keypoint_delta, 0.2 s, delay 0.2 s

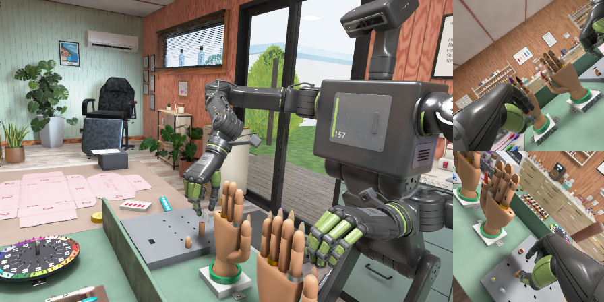R -36 298 693, 4 100 -4, -63 0 -77, 16, tips 15 24 124, 16 67 125, 6 43 74, -10 41 66, -21 39 59. L 173 278 466, -63 75 -20, 71 66 24, 8, tips 15 -36 124, 21 -58 125, 4 -58 125, -12 -58 122, -28 -60 109. Camera 1218, 1 21 98, 100 -6 0

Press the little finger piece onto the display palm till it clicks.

R500541510486501504493501510t499502500i499501500m501500500r500500500l500500501 L500500500497497499503503501t500500500i500500500m500500501
